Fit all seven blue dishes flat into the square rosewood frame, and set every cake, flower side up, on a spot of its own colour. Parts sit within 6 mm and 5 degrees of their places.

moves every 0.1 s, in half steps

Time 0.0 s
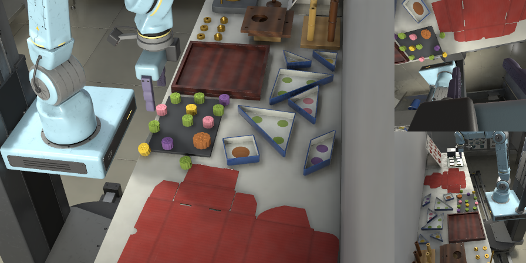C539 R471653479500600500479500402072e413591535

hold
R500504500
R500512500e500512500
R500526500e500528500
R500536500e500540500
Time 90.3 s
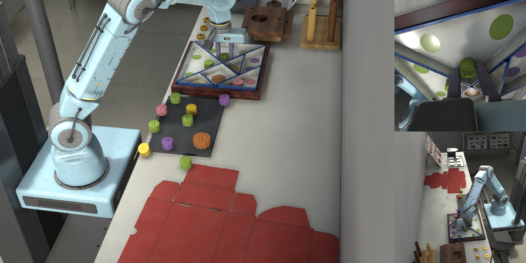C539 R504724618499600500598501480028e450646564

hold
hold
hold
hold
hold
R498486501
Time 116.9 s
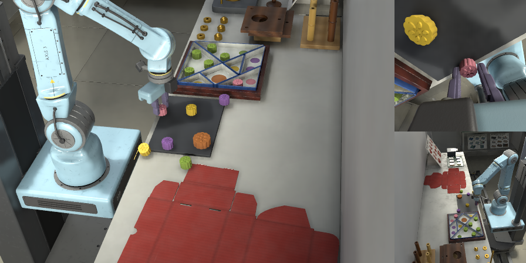C539 R462727560500600500441500419028e396629552

hold
hold
hold
R500486500
R503470501
R508448504500498500500
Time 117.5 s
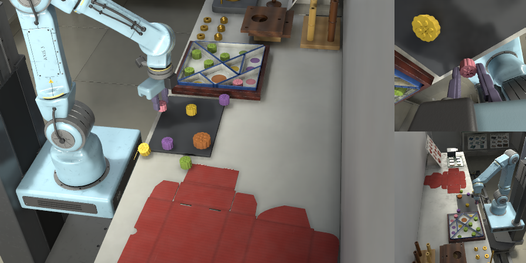C539 R463722560500600500441500419028e394629552

R521436508
R550448524500496500500
R580472537500494500500
R597490544500494500500
R604498548502494499500
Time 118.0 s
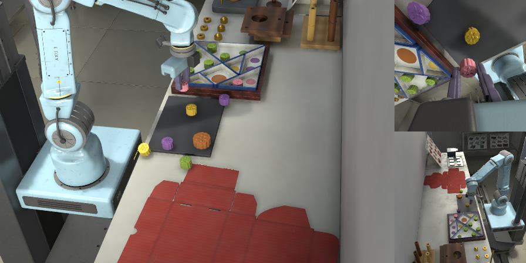C539 R481712568500600500445500416028e405630551

R609502550502492499500
R609502550500492500500
R607502549500492500500
R607502549502492499500e610538502
R604502548501492497500
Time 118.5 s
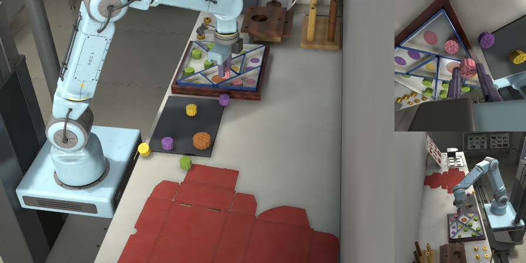C539 R511712582499600501452500412028e436637552

R598504543499494498500
R577514536500496500500
R554522524502496499500
R530522513
R510518505
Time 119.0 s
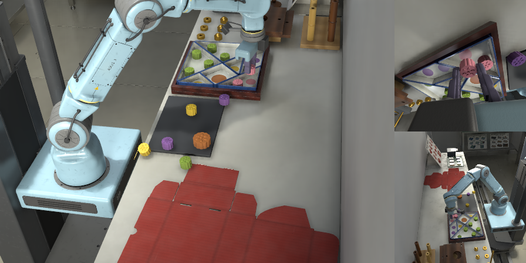C539 R526716590499600501455500411028e455647556

R503512501
R502506499
R500502500
hold
hold
hold
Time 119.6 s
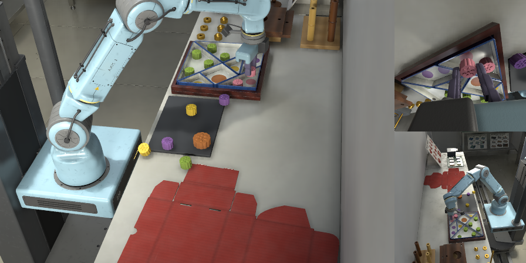C539 R526718590499600501455501411028e455648556

R500512500497500499500
R501524502
R501530502
R500528500
R500518500
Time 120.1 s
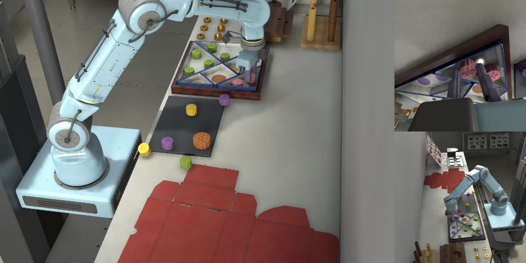C539 R527724590500600500455500411028e457649556

R500508500500500500505
hold
hold
hold
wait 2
R501486502
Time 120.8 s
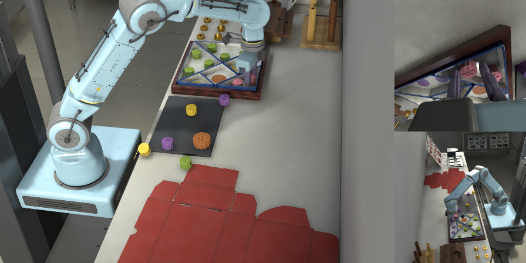C539 R527724590500600500455500411033e457649556

R501470502500500500521
R496452493
R487442479
R469456451
R453482427
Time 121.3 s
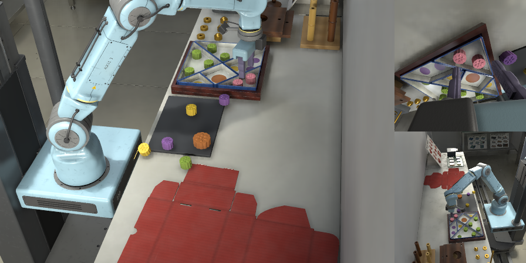C539 R523713585500600500455500411054e450644554

R443494409
R437498403
R435500399
R435500399501498502500
R435498399
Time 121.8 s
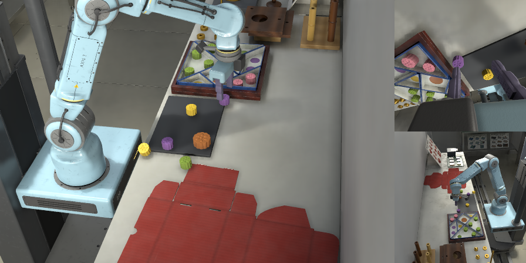C539 R506713558500600500455500411054e431635545

R436498401
R436500401
R442502407
R455516426
R469528449
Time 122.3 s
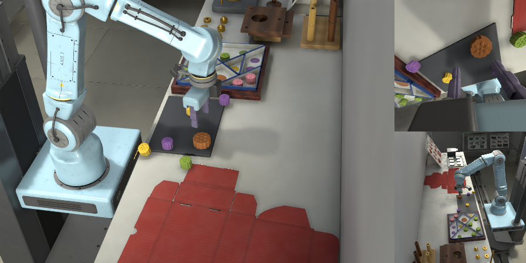C539 R490714532500600501455501410054e417631543

R484528476
R493522492
R499514498
hold
hold
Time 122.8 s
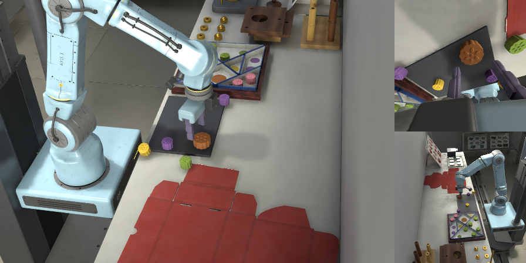C539 R488719529499600500456500410054e417631542

hold
hold
R504508499500492500500
R510516497500484500500
R510528497500484500500
R508536498499486498500
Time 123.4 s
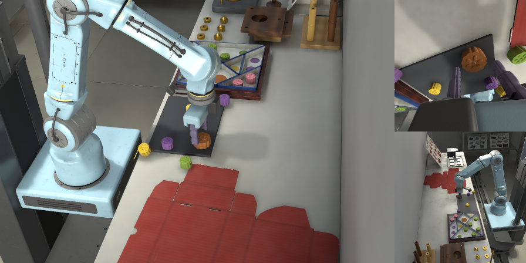C539 R490724528499600500465500406054e420632541

R503528495
R499512490500498500500
R498504492
hold
hold
R500500500500500500488
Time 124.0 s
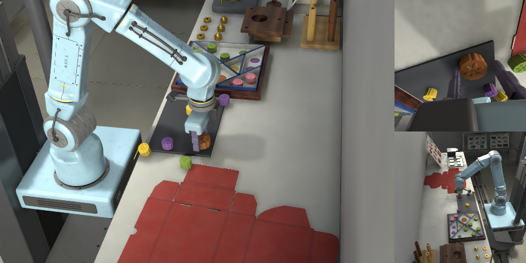C539 R490727527500600500467500406054e422633539

hold
hold
hold
hold
hold
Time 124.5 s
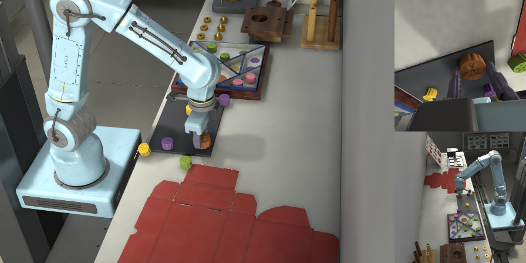C539 R490727527500600500467500406042e422633539

hold
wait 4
R500486500
R501470502
R501448510
R506434523
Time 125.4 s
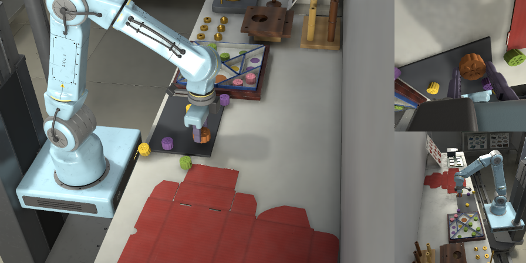C539 R490720528500600500467500406042e419632541

R512448555500502500500
R519474584500506500500
R524490606500506500500
R524498612500506500500
R523502615500506500500
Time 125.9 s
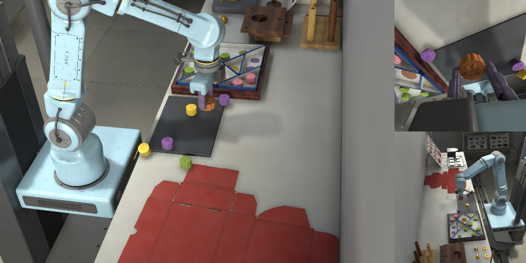C539 R495712551500600500463500407042e420632546

R523500616502506499500
R524500618503506501500e544512511
R525500614501506502500
R523500608500506500500
R520502605502506499500
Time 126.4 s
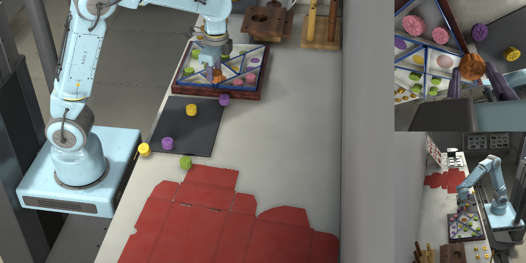C539 R501712583499600500457500410042e431635551

R517512583502504499500
R514522561500502500500
R506522532
R504520511
R500512500
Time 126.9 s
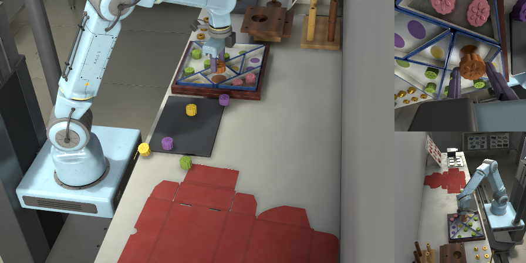C539 R504717597500600500455500411042e440639556

R500506500
hold
hold
hold
R500512500
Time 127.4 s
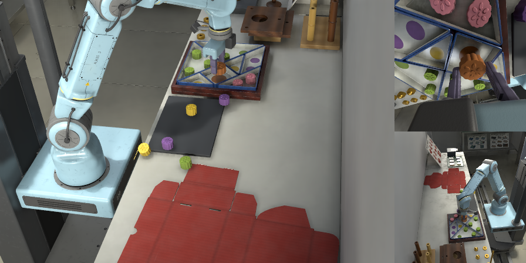C539 R504718597500600500455500411042e440639556

R501524502
R501530502
R500528500
R500518500
R500508500500502500507
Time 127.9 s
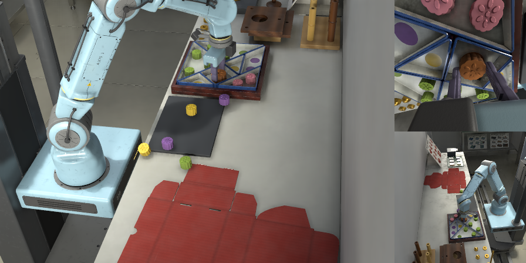C539 R504725598500600500455500411042e442640556

hold
R500502500500500500500
R500500500
hold
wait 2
R501486502
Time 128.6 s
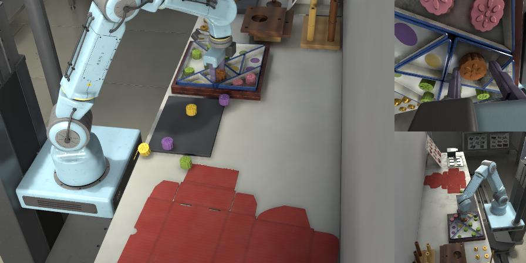C539 R504725598500600500455500411049e442640556

R501472502500500500489
R496454495
R489444480
R472458452500504500500
R457482428500506500500
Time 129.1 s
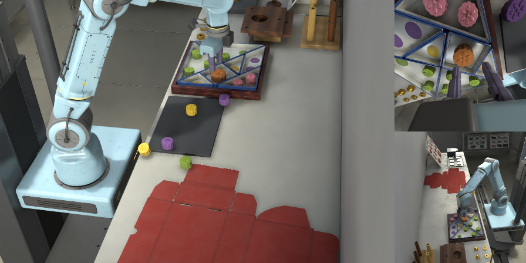C539 R501714593500600500454500411038e434636554

R448496412500506500500
R440500402500506500500
R440498402500506500500
R447502410498506501500
R458514430498506501500
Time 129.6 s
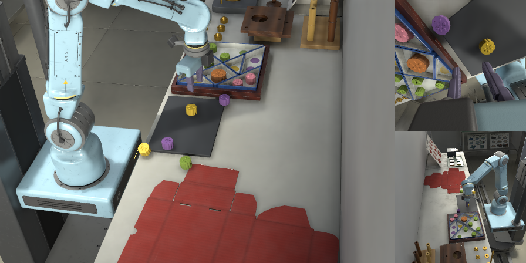C539 R487713569500600501449501414038e413630550

R469526449
R486526475501502502500
R497520490
R499512498
R500506500
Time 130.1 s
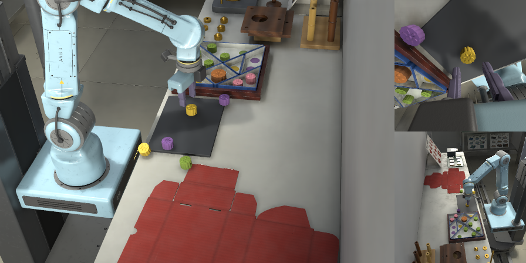C539 R482719560499600501447500415038e411630549

hold
hold
hold
R508508498
R513518494497502499500
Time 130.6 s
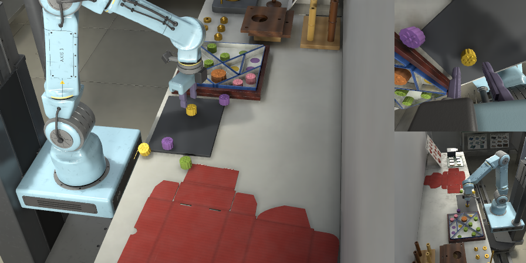C539 R483721560499600500447500415038e412630549

R513528494
R509532495500502500500
R504526492500502500500
R496512493
R496504495
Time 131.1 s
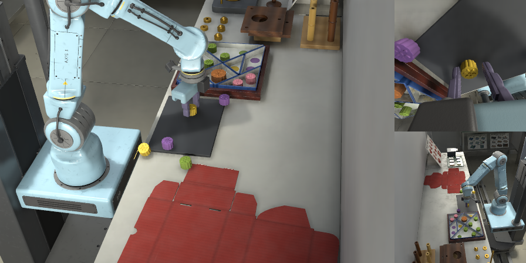C539 R484727558500600500445500416038e417631548

R499502498
hold
R500500500500500500490
R500500500
hold
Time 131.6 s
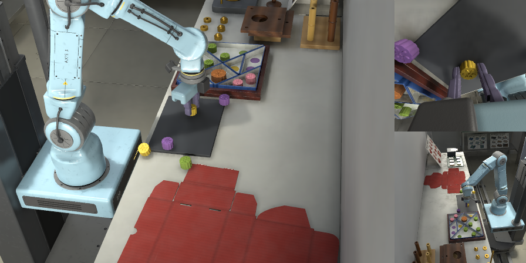C539 R484727558500600500445500416028e417631548

hold
hold
hold
R500486500
R501468502
R505448509500498500500
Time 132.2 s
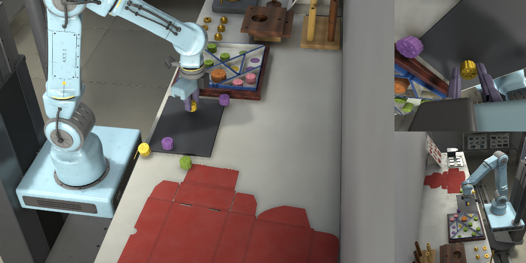C539 R484722558500600500445500416028e415631548

R515436520500496500500
R533450548500490500500
R550474574500484500500
R560492592501480502500
R562498598503478501500
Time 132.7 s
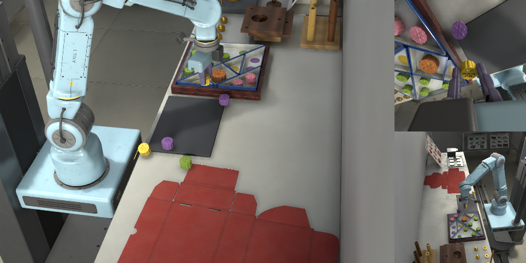C539 R496713576499600500457499410028e422632550

R565502601502478499500
R564502599500478500500e588534517
R564502599500478500500
R562504591502480499500
R548510575501484497500
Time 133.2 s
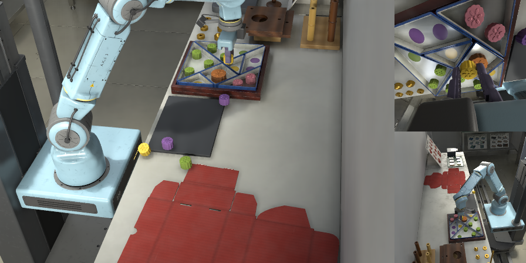C539 R512713602499600500476500403028e446642557

R535520554501488497500
R518522530
R508518510
R500510500500500500500
R500506500
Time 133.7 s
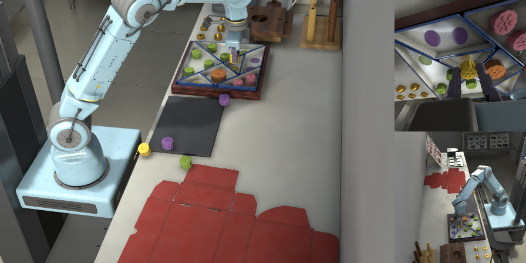C539 R516718608500600500480500402028e453647561

hold
hold
hold
R500514500
R502526499
R503532501
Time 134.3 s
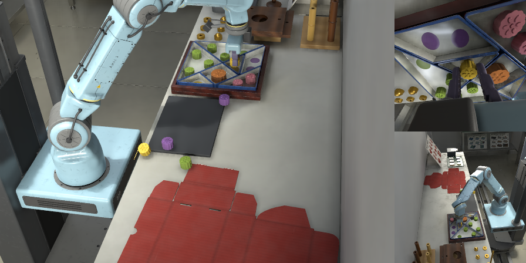C539 R516721608500600500480500402028e454647561

R500530500
R500520500
R500506500500500500503
R500502500
hold
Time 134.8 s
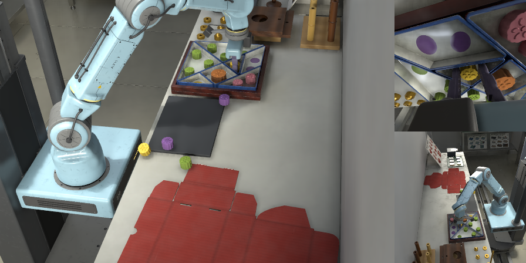C539 R516725608499600500480500402031e455648561

hold
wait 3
R500486500
R500470500500498500507
R496448495
R489438485499496498500
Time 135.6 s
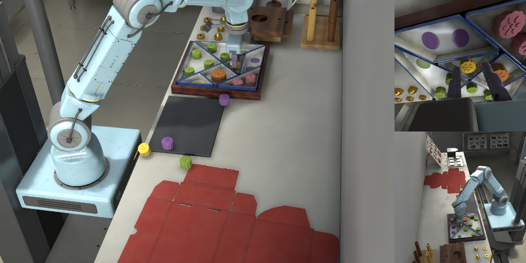C539 R516719608499600500481500402038e453647561

R470452461503490495500
R452474438504482492500
R438490421503478491500
R431496411505476490500
R430498409507476489500
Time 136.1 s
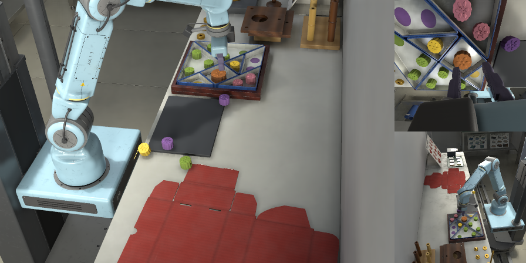C539 R503712590507600504497504400038e431635551

R428500408505476490500
R428500408505474490500
R430498407506474492500
R430498407508476491500
R428500410508476491500
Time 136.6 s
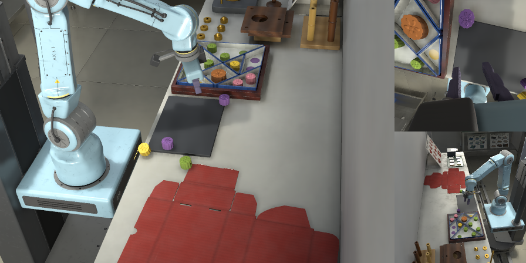C539 R483712564514598514522511403038e402629552

R428498408508474491500
R430498409506474494500
R427500406508474493500
R426500409508474493500
R426500410509474495500
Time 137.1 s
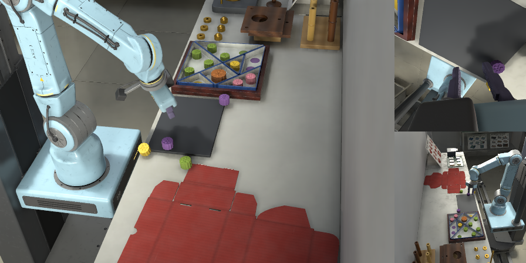C539 R463712539517595526545516412038e387630556

R428500410509474495500
R431502411509474495500
R433506419508476498500
R450524438506482500500
R467540458504488501500
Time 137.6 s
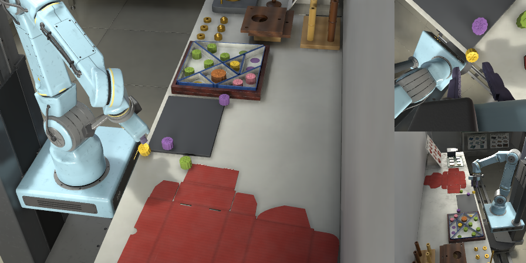C539 R446713518515592537562520424038e389629551

R487536479
R496524493
R499512498500498500500
R500506500
hold
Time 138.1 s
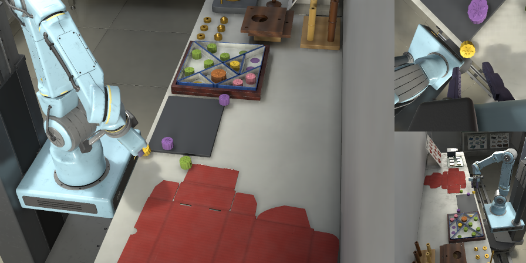C539 R443720514514591539565522427038e394629547

hold
hold
R509508508
R516518518497498499500
R516530522
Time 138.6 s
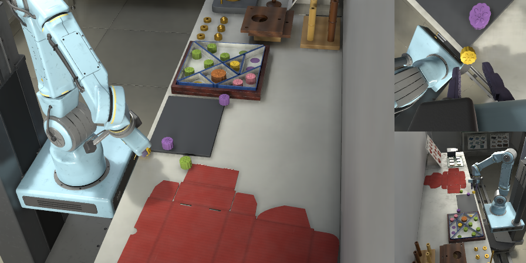C539 R446723517514591538566520428038e395629547

R513532521
R512524511500498500500
R508514499
hold
hold
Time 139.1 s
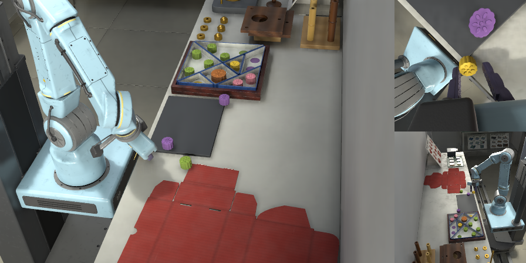C539 R448727519513591539567520429038e398629545

R500500500500502500490
hold
hold
hold
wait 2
R500488500
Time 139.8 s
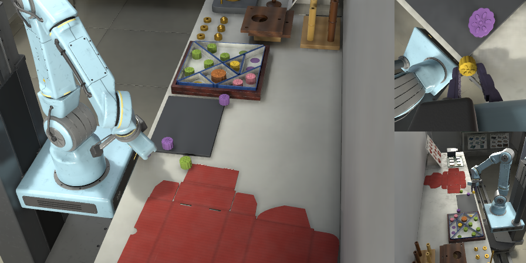C539 R448727519513591538566521428028e398629545

R501472502
R502448506498498501500
R509434514498494501500
R519444540494488502500
R534464565489482504500
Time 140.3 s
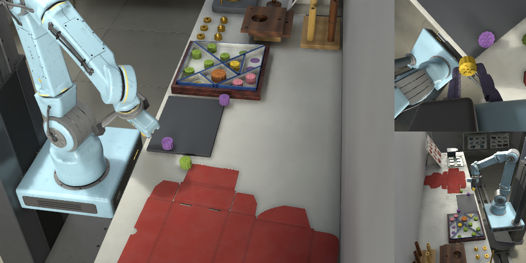C539 R451714525510593535571518432028e390629551

R543482585486478502500
R547496592484474503500
R549502598484472503500
R551502599484474501500
R549500600484474501500
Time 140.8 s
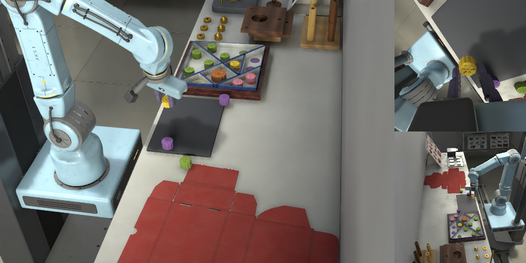C539 R464712551500598521585511449028e390629553

R551500597483472499500
R551502597483472499500
R551502597485474499500
R549500591486476496500
R545502584486476496500
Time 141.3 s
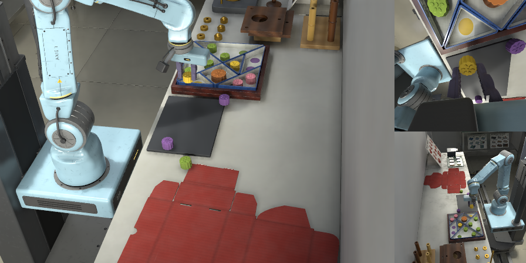C539 R477712577499600505596503471028e405629552

R534514567489482497500
R525526544493488498500
R514524523
R504518507499498498500
R500510500
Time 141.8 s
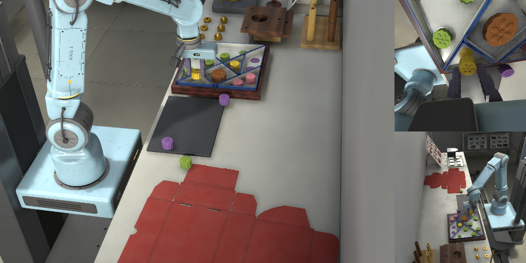C539 R482718586500600500598500479028e416631553

R500506500
hold
hold
hold
R500512500
R500524500
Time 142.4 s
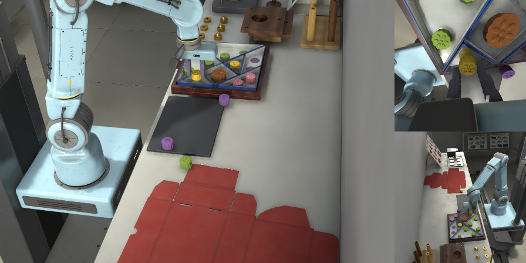C539 R482719586500600500598500479028e417631553

R500528500499500503500
R500526500
R500518500
R500508500500500500503
hold
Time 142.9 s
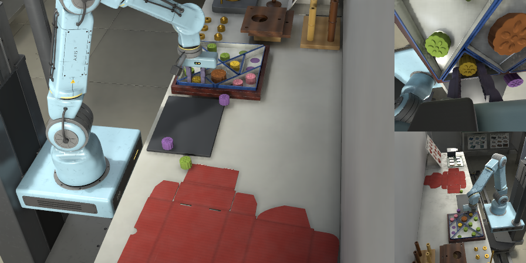C539 R482725586499600499598501479029e421632553

hold
hold
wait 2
R498486501
R497470499500500500507
R495452491
